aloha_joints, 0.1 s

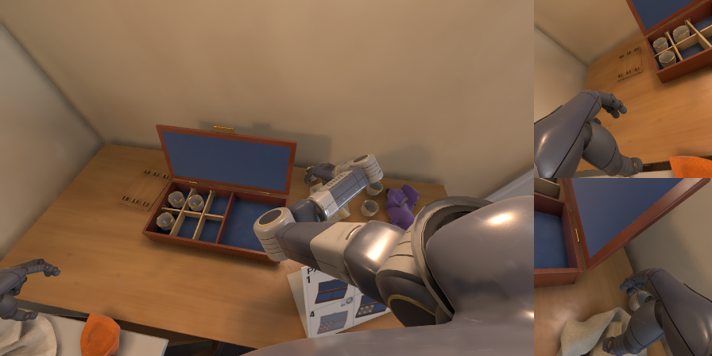R joints -24 44 94 92 -7 -89 -89, 454 -343 906, 0 0 -100, 95 32 0, 77, tips 15 1 124, 24 93 126, 7 93 126, -10 40 66, -21 40 59. L joints 107 96 -120 104 112 -25 -34, 346 452 1001, 0 0 -100, -98 20 0, 72, tips 15 -3 124, 24 -90 126, 7 -91 125, -10 -40 66, -21 -39 59. Torso joints 700. Base. Head -19 53. Camera 102 -23 1552, 57 -20 -80, -32 -95 0
[1.862, 1.684, -2.102, 1.815, 1.956, -0.432, -0.590, 0.75, 0.015, -0.003, 0.124, 0.024, -0.090, 0.126, 0.007, -0.091, 0.125, -0.010, -0.040, 0.066, -0.021, -0.039, 0.059, -0.415, 0.764, 1.635, 1.610, -0.117, -1.550, -1.561, 0.81, 0.015, 0.001, 0.124, 0.024, 0.093, 0.126, 0.007, 0.093, 0.126, -0.010, 0.040, 0.066, -0.021, 0.040, 0.059, 0.700, 0.000, 0.000, 0.000, -0.330, 0.927]

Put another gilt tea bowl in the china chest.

[1.862, 1.683, -2.103, 1.815, 1.955, -0.431, -0.591, 0.75, 0.015, -0.003, 0.124, 0.024, -0.089, 0.125, 0.006, -0.091, 0.125, -0.010, -0.040, 0.066, -0.021, -0.039, 0.059, -0.250, 0.810, 1.519, 1.432, -0.161, -1.493, -1.564, 0.80, 0.015, 0.001, 0.124, 0.024, 0.093, 0.126, 0.007, 0.093, 0.126, -0.010, 0.040, 0.065, -0.022, 0.040, 0.059, 0.701, 0.000, 0.000, 0.000, -0.330, 0.927]
